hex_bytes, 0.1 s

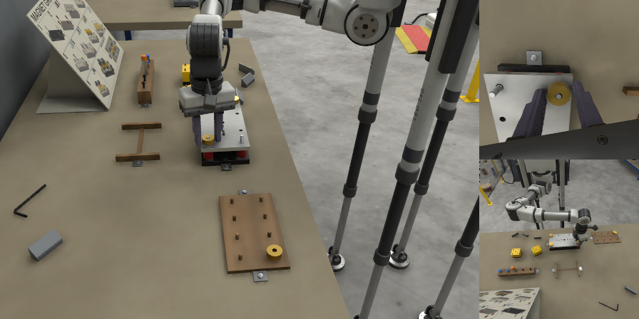R -61 541 840, 0 100 0, -93 0 -36, 35. Base. Camera 608, 1 58 81, 100 -2 0

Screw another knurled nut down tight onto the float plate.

8008008008018016C99E8800800800
